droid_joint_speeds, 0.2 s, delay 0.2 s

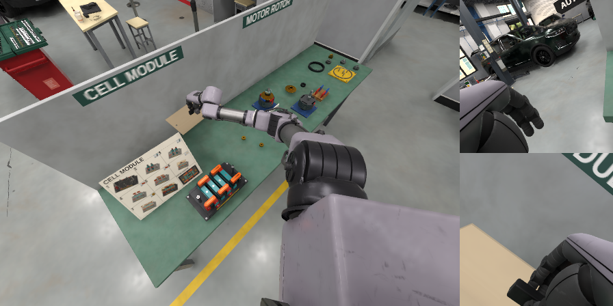R joints -1 54 78 27 -36 36, 494 -693 1115, 22 -13 -97, 84 -49 25, 8, tips 14 35 124, 21 58 126, 5 59 125, -12 42 56, -28 40 51. L joints -57 8 135 -1 -23 18, 229 276 1057, 30 -14 -94, -95 -10 -29, 42, tips 15 -18 124, 23 -75 125, 5 -75 125, -13 -76 122, -34 -76 109. Torso joints 689. Base. Camera 173 -66 1787, 10 -51 -86, -98 -19 0

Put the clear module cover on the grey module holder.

[-0.78, 0.19, 0.77, -0.75, -0.24, 1.19, 1.00, 0.000, 0.000, 0.000, 0.000, 0.000, 0.000, 0.000, 0.000, 0.000, 0.000, 0.000, 0.000, 0.000, 0.000, 0.000, -0.01, 0.01, 0.00, -0.01, 0.01, 0.01, 0.56, 0.000, 0.000, 0.000, 0.000, 0.000, 0.000, 0.000, 0.000, 0.000, 0.000, 0.000, 0.000, 0.000, 0.000, 0.000, 0.000, 0.000, 0.000, 0.00]
